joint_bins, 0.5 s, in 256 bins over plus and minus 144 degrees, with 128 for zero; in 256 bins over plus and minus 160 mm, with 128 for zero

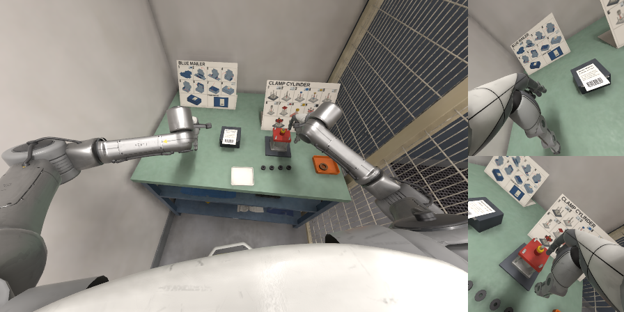R joints 14 49 -20 117 27 -77 44, 600 -376 199, 1 0 -100, 100 -9 1, 44, tips 12 11 134, 16 96 135, 7 47 81, -11 43 71. L joints 59 42 -77 112 29 -79 88, 642 81 209, 0 0 -100, -100 0 0, 104, tips 9 10 133, 25 -112 135, 6 -113 135, -11 -113 131. Torso joints 867. Base. Camera 128 -13 755, 57 -9 -82, -16 -99 0

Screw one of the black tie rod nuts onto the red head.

117 126 128 130 119 133 130 51 129 137 128 128 114 128 128 128 128 128 128 128 128 128 128 128 128 128 128 255 128 128 128 128 128 128 128 128 128 128 128 128 128 128 128 128
